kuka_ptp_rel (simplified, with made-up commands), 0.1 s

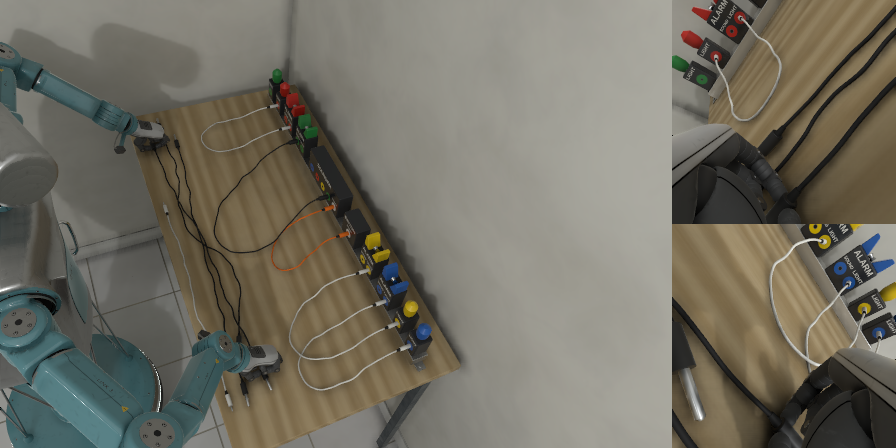R joints 99 66 -121 118 28 -56 73, 491 -337 -3, 1 -21 -98, 100 6 0, 2, tips 17 34 105, 18 58 107, 7 44 69. L joints 62 92 -86 118 29 -42 59, 420 482 -4, -1 20 -98, -100 -7 0, 2, tips 18 -34 106, 18 -58 107, 6 -44 68. Torso joints 247. Base. Camera 313 -801 1295, 33 51 -80, 91 -41 11

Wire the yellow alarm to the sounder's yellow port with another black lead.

R: PTP_REL {A1 0.56, A2 0.40, A3 0.23, A4 0.46, A5 0.73, A6 -0.32, A7 -0.68}
R: GRIP(0.0)
R: SET_middle({middle_x 0.0, middle_y 0.0, middle_z -1.0})
L: PTP_REL {A1 0.24, A2 0.43, A3 0.50, A4 0.45, A5 0.97, A6 -0.35, A7 -0.80}
L: GRIP(0.0)
